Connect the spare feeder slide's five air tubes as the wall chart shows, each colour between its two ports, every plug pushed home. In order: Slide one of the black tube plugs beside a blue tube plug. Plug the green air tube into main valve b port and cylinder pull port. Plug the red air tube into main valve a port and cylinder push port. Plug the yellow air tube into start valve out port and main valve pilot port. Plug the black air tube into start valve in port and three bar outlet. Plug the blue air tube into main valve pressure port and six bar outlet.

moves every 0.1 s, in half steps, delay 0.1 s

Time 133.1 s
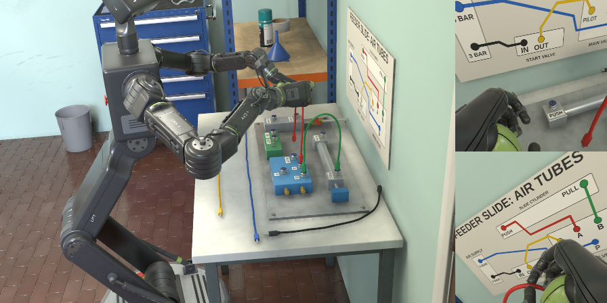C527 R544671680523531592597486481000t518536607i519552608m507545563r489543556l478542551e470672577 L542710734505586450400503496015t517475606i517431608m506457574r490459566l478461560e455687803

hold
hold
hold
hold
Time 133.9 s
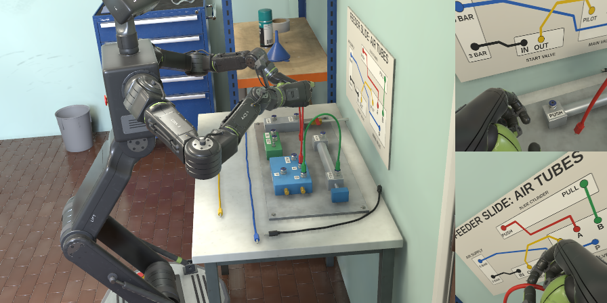C527 R544671680523531592597486481000t518536607i519552608m507545563r489543556l478542551e470672577 L542710734505586450400503496015t517475606i517431608m506457574r490459566l478461560e455687803

hold
hold
hold
hold
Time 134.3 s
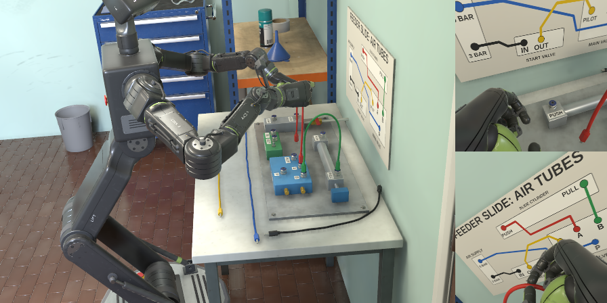C527 R544671680523531592597486481000t518536607i519552608m507545563r489543556l478542551e470672577 L542710734505586450400503496015t517475606i517431608m506457574r490459566l478461560e455687803

hold
hold
hold
hold
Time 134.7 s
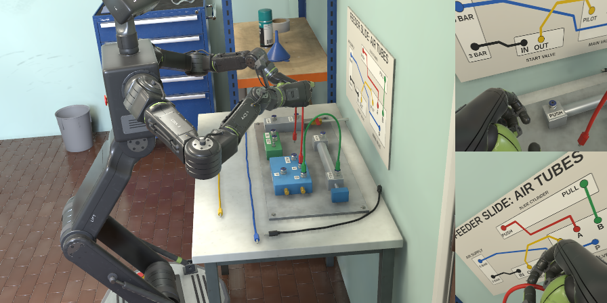C527 R544671680523531592597486481000t518536607i519552608m507545563r489543556l478542551e470672577 L542710734505586450400503496015t517475606i517431608m506457574r490459566l478461560e455687803

hold
hold
hold
hold
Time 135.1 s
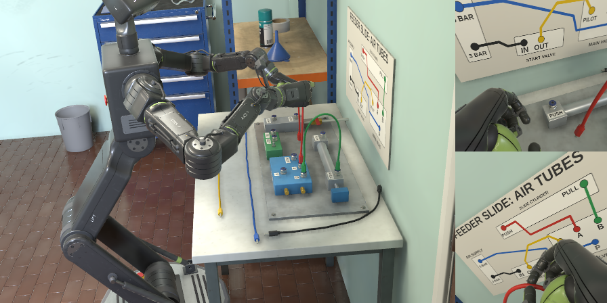C527 R544671680523531592597486481000t518536607i519552608m507545563r489543556l478542551e470672577 L542710734505586450400503496015t517475606i517431608m506457574r490459566l478461560e455687803

hold
hold
hold
hold
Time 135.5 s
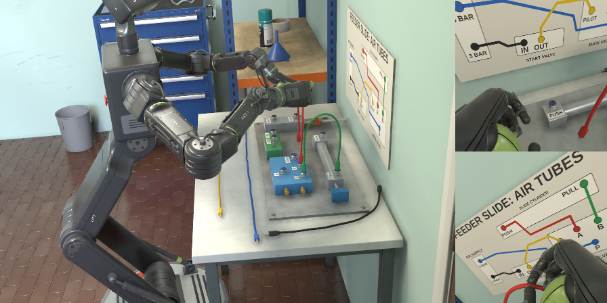C527 R544671680523531592597486481000t518536607i519552608m507545563r489543556l478542551e470672577 L542710734505586450400503496015t517475606i517431608m506457574r490459566l478461560e455687803

hold
hold
hold
hold
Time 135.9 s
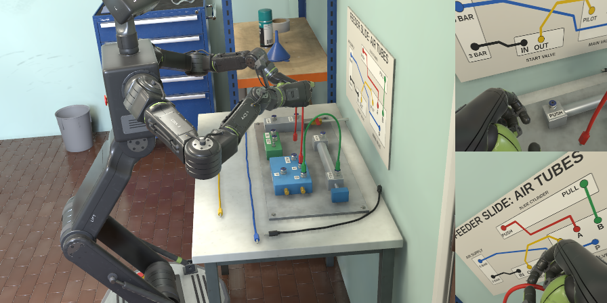C527 R544671680523531592597486481000t518536607i519552608m507545563r489543556l478542551e470672577 L542710734505586450400503496015t517475606i517431608m506457574r490459566l478461560e455687803

hold
hold
hold
hold
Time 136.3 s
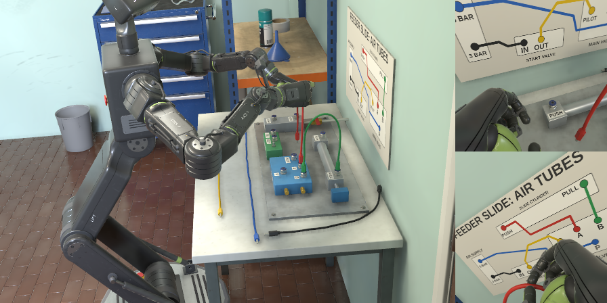C527 R544671680523531592597486481000t518536607i519552608m507545563r489543556l478542551e470672577 L542710734505586450400503496015t517475606i517431608m506457574r490459566l478461560e455687803

hold
hold
hold
hold
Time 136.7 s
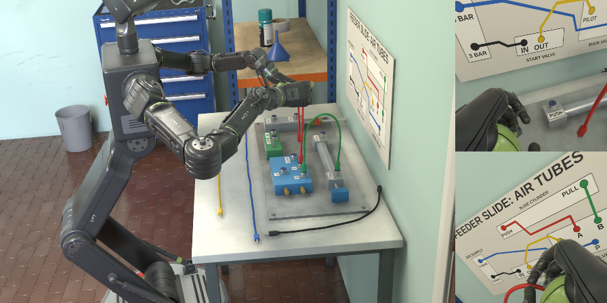C527 R544671680523531592597486481000t518536607i519552608m507545563r489543556l478542551e470672577 L542710734505586450400503496015t517475606i517431608m506457574r490459566l478461560e455687803

hold
hold
hold
hold
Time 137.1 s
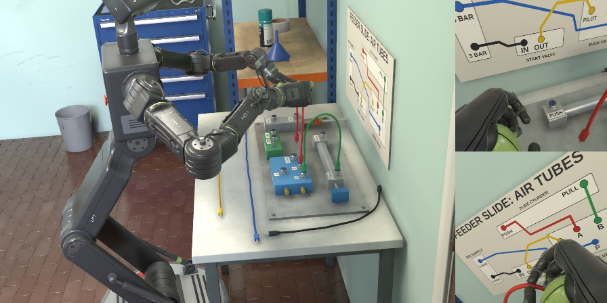C527 R544671680523531592597486481000t518536607i519552608m507545563r489543556l478542551e470672577 L542710734505586450400503496015t517475606i517431608m506457574r490459566l478461560e455687803

hold
hold
hold
hold
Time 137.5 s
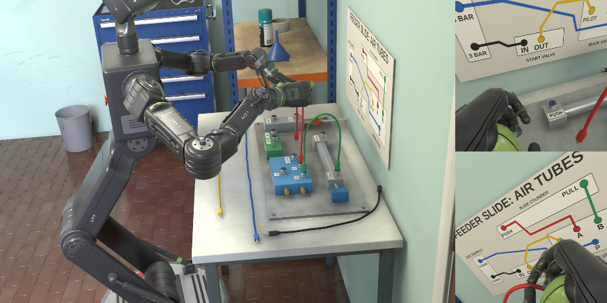C527 R544671680523531592597486481000t518536607i519552608m507545563r489543556l478542551e470672577 L542710734505586450400503496015t517475606i517431608m506457574r490459566l478461560e455687803

hold
hold
hold
hold
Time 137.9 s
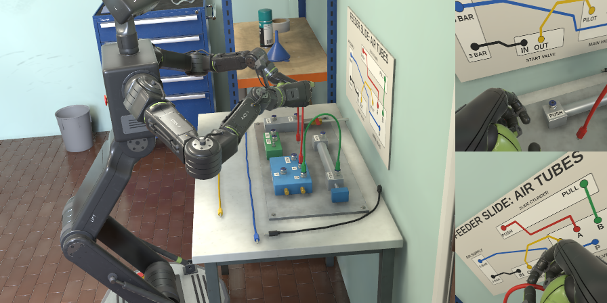C527 R544671680523531592597486481000t518536607i519552608m507545563r489543556l478542551e470672577 L542710734505586450400503496015t517475606i517431608m506457574r490459566l478461560e455687803

hold
hold
hold
hold
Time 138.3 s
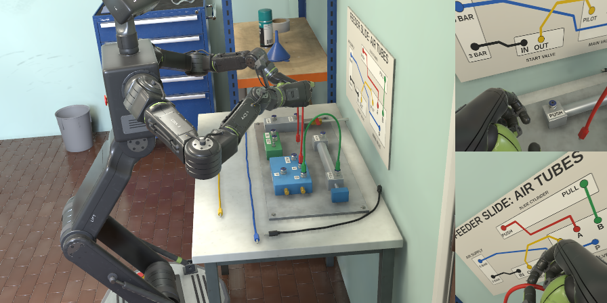C527 R544671680523531592597486481000t518536607i519552608m507545563r489543556l478542551e470672577 L542710734505586450400503496015t517475606i517431608m506457574r490459566l478461560e455687803

hold
hold
hold
hold
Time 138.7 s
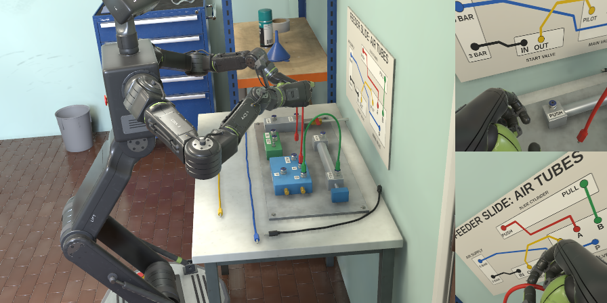C527 R544671680523531592597486481000t518536607i519552608m507545563r489543556l478542551e470672577 L542710734505586450400503496015t517475606i517431608m506457574r490459566l478461560e455687803

hold
hold
hold
hold
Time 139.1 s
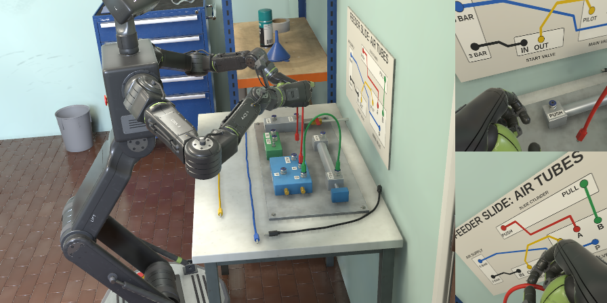C527 R544671680523531592597486481000t518536607i519552608m507545563r489543556l478542551e470672577 L542710734505586450400503496015t517475606i517431608m506457574r490459566l478461560e455687803

hold
hold
hold
hold
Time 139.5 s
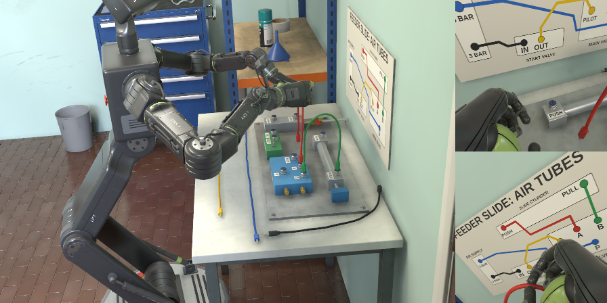C527 R544671680523531592597486481000t518536607i519552608m507545563r489543556l478542551e470672577 L542710734505586450400503496015t517475606i517431608m506457574r490459566l478461560e455687803

hold
L497506493497494497500
L496516482492488497500
L495526469489482494500
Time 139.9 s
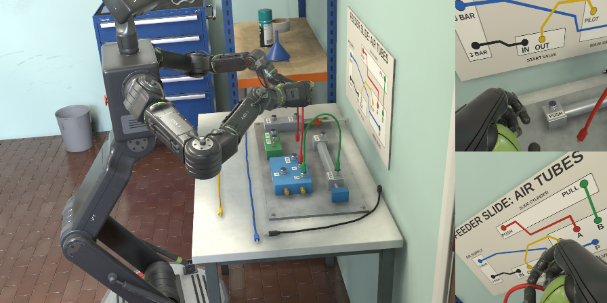C527 R544671681523531592597486481000t518536607i519552608m507545563r489543556l478542551e470672577 L542711733507586449400504493015t517475606i517431608m506457574r490459566l478461560e454688803

L496532460486476493500
L495538454485474491500
L495540454485474491500
L496538456483474492500
